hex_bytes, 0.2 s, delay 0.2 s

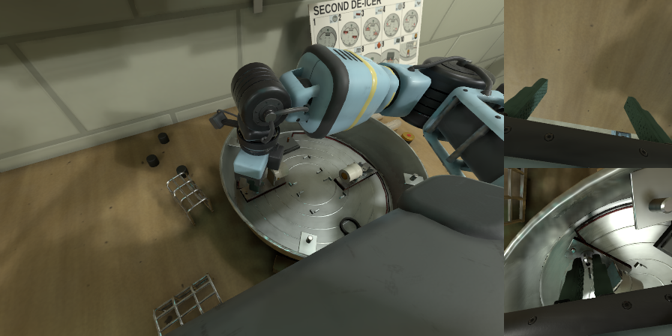R 9 373 256, -1 100 1, 33 -1 94, 14. L -466 266 -58, 1 100 0, 90 -1 43, 110. Base. Head -26 52. Camera 415, 0 78 62, 100 0 0

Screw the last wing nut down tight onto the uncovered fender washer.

7FF801806800800800FFF800800800800800800000800800800800800
